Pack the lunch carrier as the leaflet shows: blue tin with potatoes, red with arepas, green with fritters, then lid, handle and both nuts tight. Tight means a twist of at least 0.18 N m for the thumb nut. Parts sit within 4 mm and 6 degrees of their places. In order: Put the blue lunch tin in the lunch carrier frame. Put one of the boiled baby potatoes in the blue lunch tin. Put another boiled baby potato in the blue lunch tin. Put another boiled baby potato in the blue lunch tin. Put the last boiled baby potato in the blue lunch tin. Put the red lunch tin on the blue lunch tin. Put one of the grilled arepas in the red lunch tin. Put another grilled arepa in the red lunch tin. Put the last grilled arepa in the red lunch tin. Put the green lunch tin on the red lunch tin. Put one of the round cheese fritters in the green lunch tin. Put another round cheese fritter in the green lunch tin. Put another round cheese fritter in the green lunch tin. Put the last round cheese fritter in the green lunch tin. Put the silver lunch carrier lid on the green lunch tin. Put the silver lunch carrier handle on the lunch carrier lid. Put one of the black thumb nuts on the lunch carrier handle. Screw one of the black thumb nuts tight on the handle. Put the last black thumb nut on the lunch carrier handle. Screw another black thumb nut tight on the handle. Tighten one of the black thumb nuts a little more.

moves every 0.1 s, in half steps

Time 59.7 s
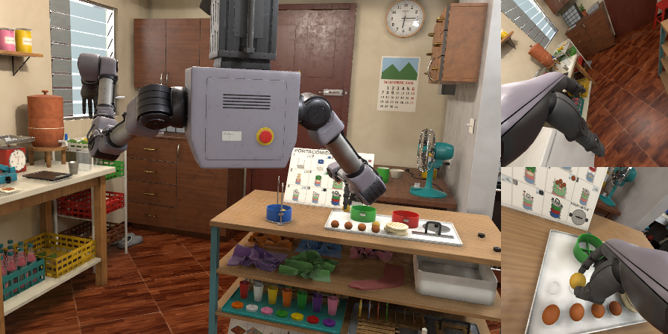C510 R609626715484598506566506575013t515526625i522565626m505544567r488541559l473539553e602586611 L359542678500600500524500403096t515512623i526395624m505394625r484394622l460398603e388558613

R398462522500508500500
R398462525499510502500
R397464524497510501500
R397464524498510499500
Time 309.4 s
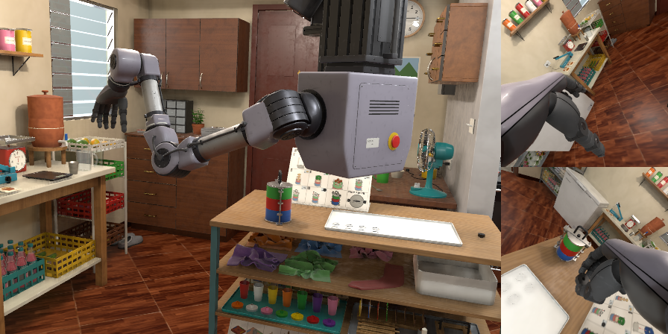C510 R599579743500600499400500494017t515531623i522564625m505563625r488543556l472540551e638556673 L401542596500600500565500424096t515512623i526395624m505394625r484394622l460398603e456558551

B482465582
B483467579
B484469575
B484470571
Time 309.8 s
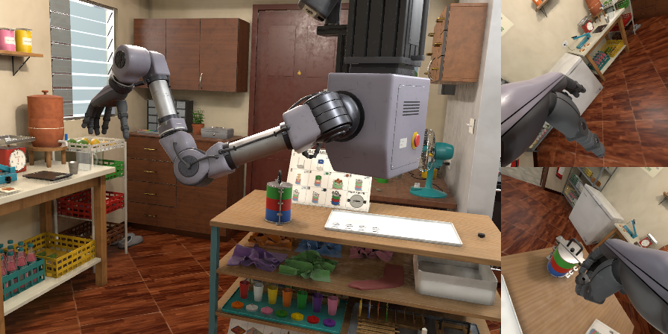C510 R570579747500600500404500471017t515531623i522564625m505563625r488543556l472540551e623556688 L412542558500600500581500441096t515512623i526395624m505394625r484394622l460398603e475558527

B485473564
B486476558
B488479550
B490483542
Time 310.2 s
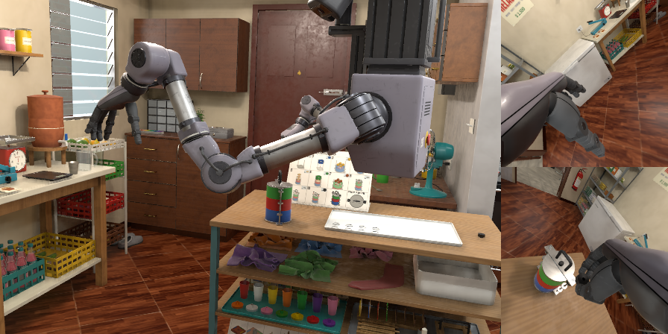C510 R548579745500600500411500455017t515531623i522564625m505563625r488543556l472540551e611556696 L425542532500600500590500456096t515512623i526395624m505394625r484394622l460398603e493558512

B492487533
B495490524
B497494515
hold
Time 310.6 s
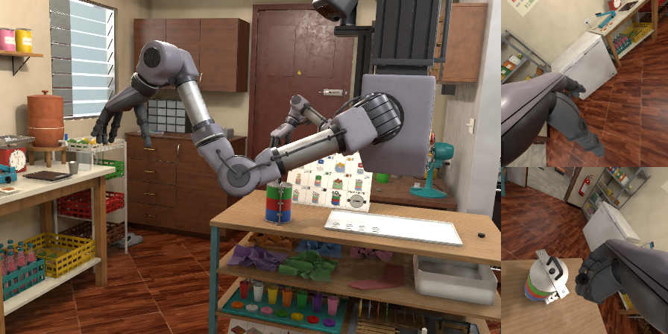C510 R538579743500600500415500448017t515531623i522564625m505563625r488543556l472540551e605556699 L432542521500600500593500463096t515512623i526395624m505394625r484394622l460398603e501558507

hold
hold
hold
hold
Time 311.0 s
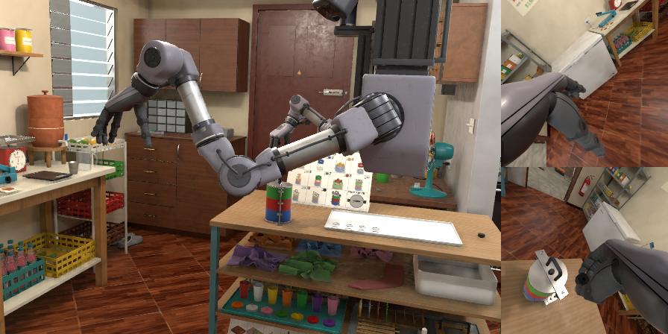C510 R538579743500600500415500448017t515531623i522564625m505563625r488543556l472540551e605556699 L432542521500600500593500463096t515512623i526395624m505394625r484394622l460398603e501558507

R502524501
R501548503
R501570503
R499574502
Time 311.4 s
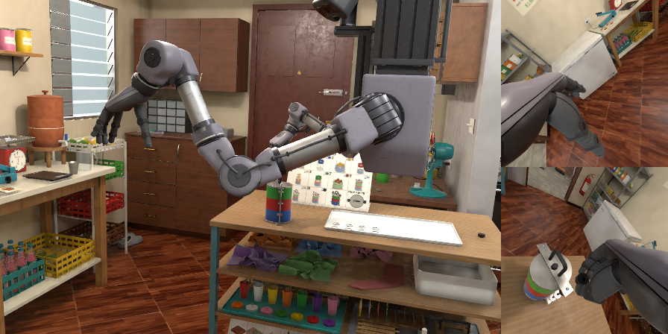C510 R538590744500600500415500448017t515531623i522564625m505563625r488543556l472540551e606559698 L432542521500600500593500463096t515512623i526395624m505394625r484394622l460398603e501558507

R500564500
R500544500
R499522502502500501500
R500508500
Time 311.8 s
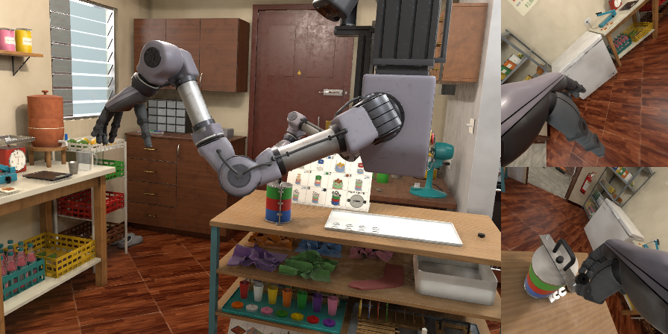C510 R538598743500600500415500448017t515531623i522564625m505563625r488543556l472540551e606562697 L432542521500600500593500463096t515512623i526395624m505394625r484394622l460398603e501558507

hold
hold
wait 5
R502504501
R502506501497500501500
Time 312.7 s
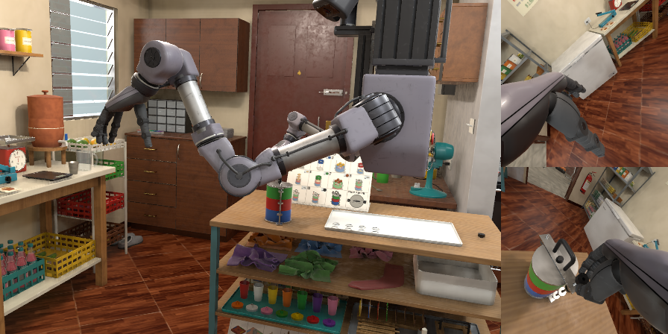C510 R538598744500600500415500448017t515531623i522564625m505563625r488543556l472540551e606563697 L432542521500600500593500463096t515512623i526395624m505394625r484394622l460398603e501558507

R502508501494500501500
R499506502496500502500
R499508502
R500510500
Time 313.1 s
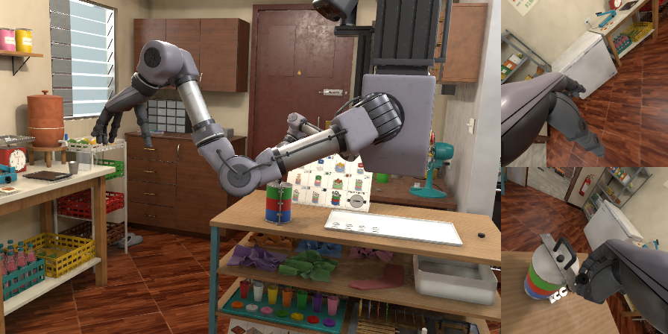C510 R538600744499600498415498448017t515531623i522564625m505563625r488543556l472540551e605562697 L432542521500600500593500463096t515512623i526395624m505394625r484394622l460398603e501558507

R500512500
R500512500
hold
hold
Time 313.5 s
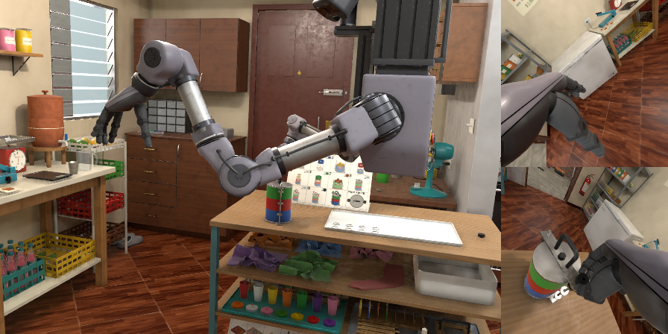C510 R538602744499600498415498448017t515531623i522564625m505563625r488543556l472540551e605563696 L432542521500600500593500463096t515512623i526395624m505394625r484394622l460398603e501558507

hold
R500504500t503522493i499487496
R500510500
R500510500
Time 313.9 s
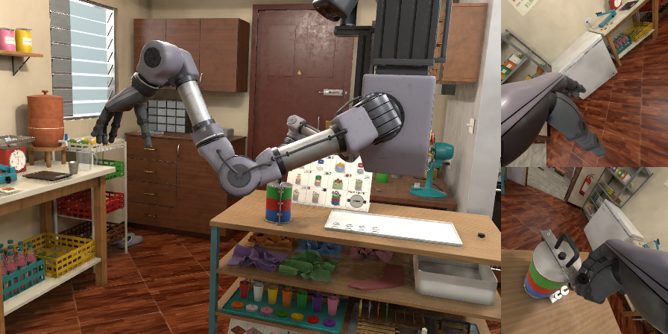C510 R538603744499600498415498448018t515531624i522564625m505563625r488543556l472540551e605563696 L432542521500600500593500463096t515512623i526395624m505394625r484394622l460398603e501558507

R500508500500508500500
R502504501500548500500
R502504501500588500500t502521493i499488496m500490496
R503504499500604500500
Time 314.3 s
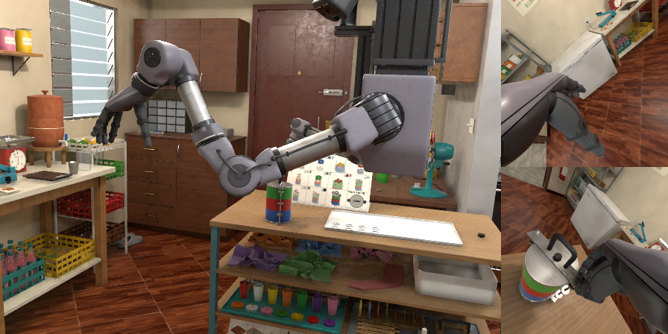C510 R538603744499600498403499477017t515531624i522565625m505562625r488543556l472540551e618566696 L432542521500600500593500463096t515512623i526395624m505394625r484394622l460398603e501558507

R499504497499608502500
R499504497501608503500
R499504497501608503500
R498504499501610503500
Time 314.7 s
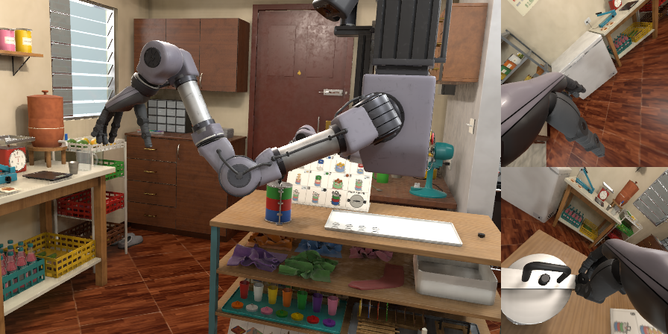C510 R538603744498600499414498552017t515531624i522564625m505562625r488543556l472540551e630571692 L432542521500600500593500463096t515512623i526395624m505394625r484394622l460398603e501558507

R498504499502612501500
R498502499503582499500
R498502499501540498500
hold
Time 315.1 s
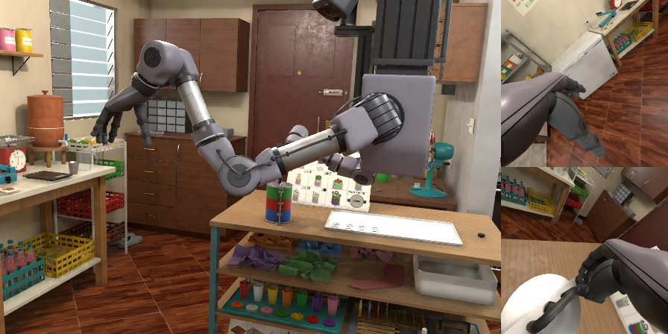C510 R538603744497600501455498589017t514531624i522564625m505563625r488543556l472540551e618583683 L432542521500600500593500463096t515512623i526395624m505394625r484394622l460398603e501558507

R500502500500502500500
hold
hold
R500500500499500497500t504519494i499489497m500491497
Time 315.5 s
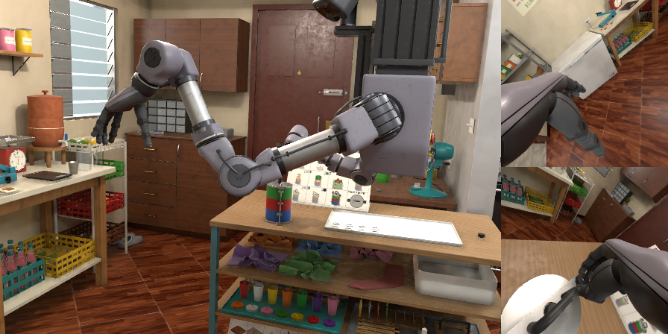C510 R538603743497600501456498590017t514531624i522564625m505563625r488543556l472540551e618584682 L432542521500600500593500463096t515512623i526395624m505394625r484394622l460398603e501558507

R499496502497498493500t502508498i500495499m500496499
Rt499500500i500499500m500500499
R500498500498490499500t499499500i500500499m500500499
R500498500500452500500i500501500m500501500
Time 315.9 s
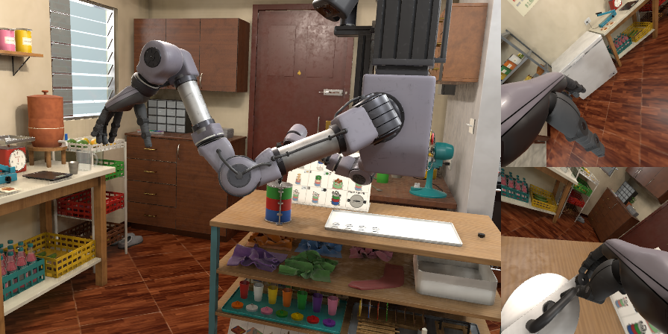C510 R538603743500600500449500586021t514529624i522566625m505564625r488543556l472540551e617583683 L432542521500600500593500463096t515512623i526395624m505394625r484394622l460398603e501558507

R500498500500410500500t500500499i500501500
R501496498500392500500t500499500i500502500m500502500
R501496498499386502500t500496500i500504500m500504500
R500498500499390502500t500495500i500503500m500504499
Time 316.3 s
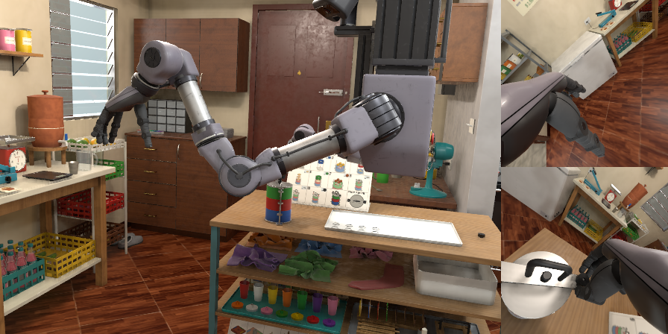C510 R538603743501600500404501527027t514526624i522569625m505568625r488543556l472540551e628570693 L432542521500600500593500463096t515512623i526395624m505394625r484394622l460398603e501558507

R499498504499390502500t500497500i500501500
R498498499499388502500r500498504l500498504
R497496493499386502500t501500500r500497506l500499504
R497496493499406502500m500500501r500498508l500499505
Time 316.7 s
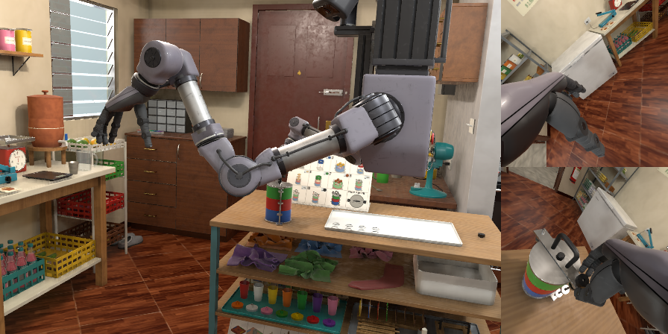C510 R538603743500600501413500451030t514524624i522569625m505570625r489540561l473539554e612566696 L432542521500600500593500463096t515512623i526395624m505394625r484394622l460398603e501558507

R497498498497432501500i500501500l500499505
R501500503498448499500r500500504
R502500504499454497500l500499503
R501502506501456498500
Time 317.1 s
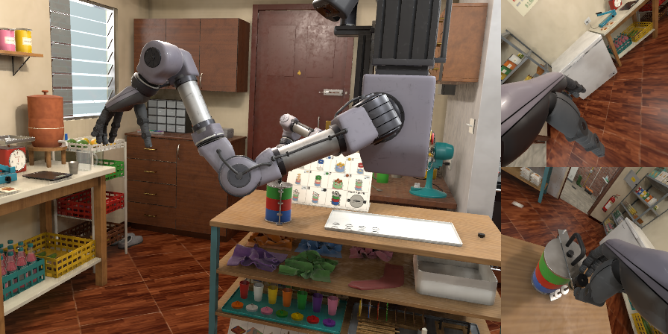C510 R538603744499600500437499423031t515524624i523570625m505570626r489540566l473537559e592557695 L432542521500600500593500463096t515512623i526395624m505394625r484394622l460398603e501558507

R500500500499466497500l500500501
R499498497499482497500
hold
hold
